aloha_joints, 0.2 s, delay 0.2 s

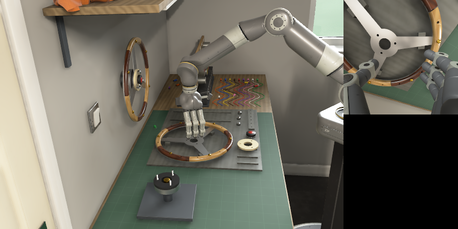R joints 63 46 16 79 -31 67 -130, 457 -511 129, 1 1 -100, 38 93 2, 100, tips 0 -63 176, 30 60 178, 0 60 178, -30 60 178. Torso joints 811. Base. Camera 1325 634 879, -50 -75 -43, -81 58 -6
[1.098, 0.802, 0.284, 1.382, -0.544, 1.168, -2.277, 0.65, 0.000, -0.063, 0.176, 0.030, 0.060, 0.178, 0.000, 0.060, 0.178, -0.030, 0.060, 0.178, 0.811, 0.000, 0.000, 0.000]

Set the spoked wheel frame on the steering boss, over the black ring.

[1.176, 0.889, 0.287, 1.392, -0.555, 1.055, -2.405, 0.66, 0.000, -0.063, 0.176, 0.030, 0.060, 0.178, 0.000, 0.061, 0.178, -0.030, 0.061, 0.178, 0.811, 0.000, 0.000, 0.000]
